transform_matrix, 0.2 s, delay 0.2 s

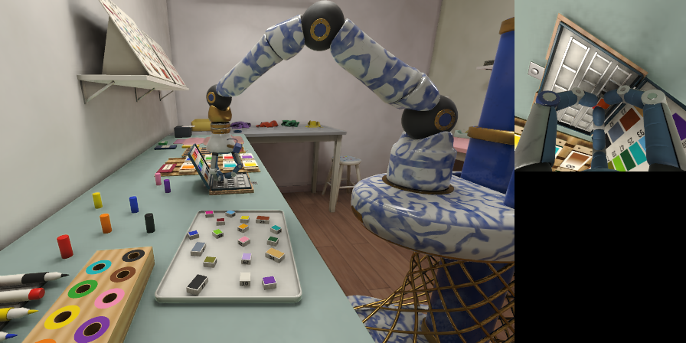R 583 -162 28, 0 0 -100, 99 11 0, 14, tips 0 -13 131, 15 6 132, -15 6 132. Base. Camera 503 592 277, -4 -96 -29, -100 4 0
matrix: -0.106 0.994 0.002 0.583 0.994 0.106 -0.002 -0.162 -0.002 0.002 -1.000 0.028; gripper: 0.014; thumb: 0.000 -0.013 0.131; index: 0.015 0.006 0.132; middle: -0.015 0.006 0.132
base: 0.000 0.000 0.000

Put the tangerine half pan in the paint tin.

matrix: -0.130 0.992 0.002 0.584 0.992 0.130 -0.002 -0.162 -0.002 0.002 -1.000 0.020; gripper: 0.000; thumb: 0.000 -0.014 0.131; index: 0.009 0.005 0.130; middle: -0.010 0.006 0.129
